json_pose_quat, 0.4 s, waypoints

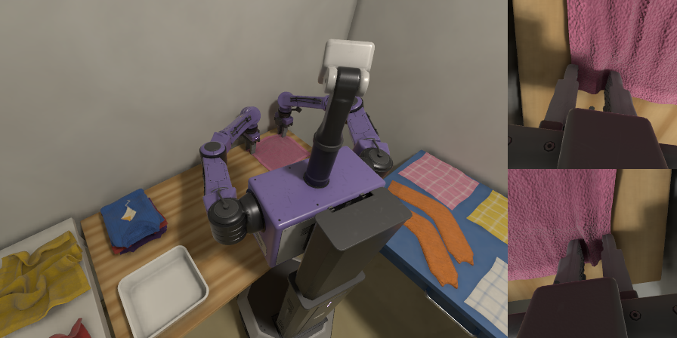R 632 -257 16, 1 0 -100, 98 22 1, 22. L 584 -45 16, 1 0 -100, -97 -22 -1, 30. Base. Camera -265 331 865, 62 -29 -73, -41 -91 1
{"right": {"position": [0.632, -0.257, 0.016], "rotation": [0.002, 0.626, 0.780, 0.003], "gripper": 0.022}, "left": {"position": [0.584, -0.045, 0.016], "rotation": [0.001, -0.782, 0.623, -0.004], "gripper": 0.030}, "base": [0.000, 0.000, 0.000]}

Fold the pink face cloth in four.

{"right": {"position": [0.626, -0.259, 0.014], "rotation": [0.000, 0.626, 0.780, 0.002], "gripper": 0.011}, "left": {"position": [0.580, -0.046, 0.013], "rotation": [0.000, -0.780, 0.626, -0.003], "gripper": 0.015}}
